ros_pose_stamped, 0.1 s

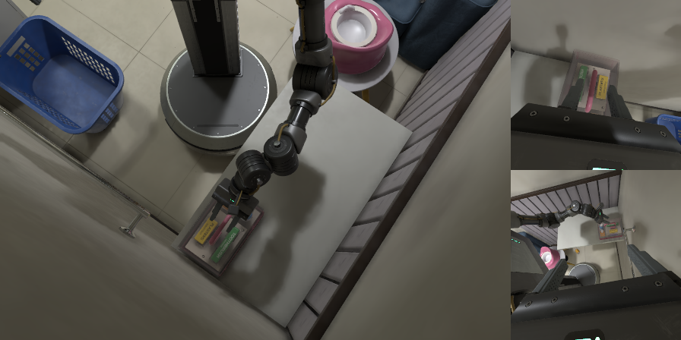R 337 -271 706, 37 60 -71, 85 -52 0, 110. L 658 65 208, 58 -41 -70, -58 -81 0, 45. Base. Camera 730 143 1445, -17 1 -99, 2 100 1
right_pose: {position: {x: 0.3370, y: -0.2706, z: 0.7060}, orientation: {x: -0.806, y: -0.452, z: -0.333, w: 0.187}}
right_gripper: {position: 0.1100}
left_pose: {position: {x: 0.6577, y: 0.0647, z: 0.2081}, orientation: {x: 0.879, y: -0.283, z: 0.366, w: 0.118}}
left_gripper: {position: 0.0445}
base: {forward: 0.0000, left: 0.0000, turn_left: 0.000}

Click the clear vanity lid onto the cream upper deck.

right_pose: {position: {x: 0.3367, y: -0.2707, z: 0.7060}, orientation: {x: -0.806, y: -0.452, z: -0.333, w: 0.187}}
left_pose: {position: {x: 0.6270, y: 0.0781, z: 0.2410}, orientation: {x: 0.879, y: -0.284, z: 0.365, w: 0.119}}
